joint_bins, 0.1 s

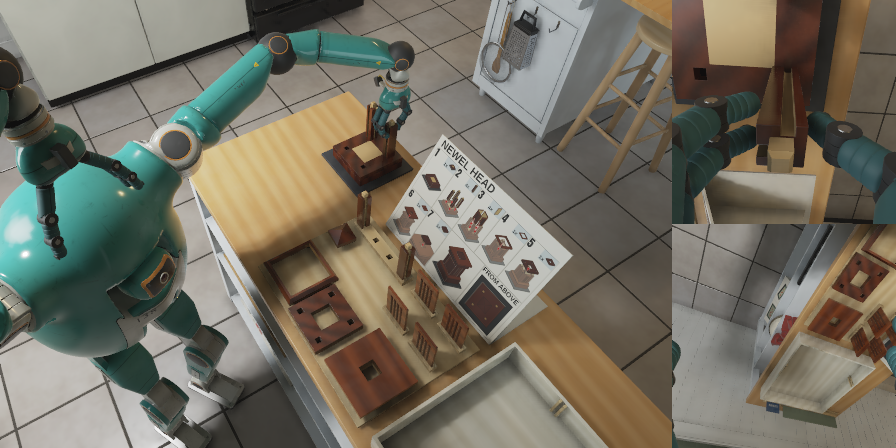R joints 162 53 -61 96 -40 115 -172, 209 -54 566, 26 0 -96, 0 100 0, 126, tips 0 -75 146, 12 74 147, -12 74 147. L joints 81 106 -89 56 -61 80 28, 342 731 153, -1 -1 -100, 47 88 -2, 27, tips 0 22 145, 12 -23 147, -12 -23 146. Torso joints 451. Base. Camera 763 -301 1194, -30 52 -80, 87 50 0

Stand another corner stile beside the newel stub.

128 128 128 128 128 128 128 255 128 128 128 128 128 128 128 128 128 131 129 131 127 125 133 128 104 128 130 128 128 126 128 128 127 128 128 128 128 128
